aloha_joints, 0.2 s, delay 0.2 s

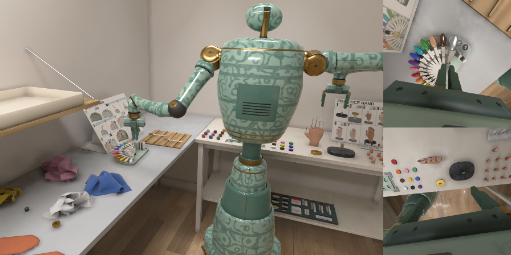R joints 13 95 -23 121 115 -91 57, 319 -439 292, 0 0 -100, 0 -100 0, 110. L joints -35 19 73 88 77 -112 -17, -31 646 98, 0 1 -100, 22 -97 -1, 7. Torso joints 447. Base. Camera -1342 18 654, 92 21 -32, 23 -97 2
[-0.605, 0.336, 1.275, 1.527, 1.352, -1.952, -0.300, 0.06, 0.223, 1.661, -0.396, 2.114, 2.005, -1.592, 0.996, 1.00, 0.447, 0.000, 0.000, 0.000]

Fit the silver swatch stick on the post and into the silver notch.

[-0.576, 0.333, 1.252, 1.461, 1.286, -1.869, -0.368, 0.04, 0.223, 1.661, -0.396, 2.115, 2.005, -1.592, 0.996, 1.00, 0.447, 0.000, 0.000, 0.000]
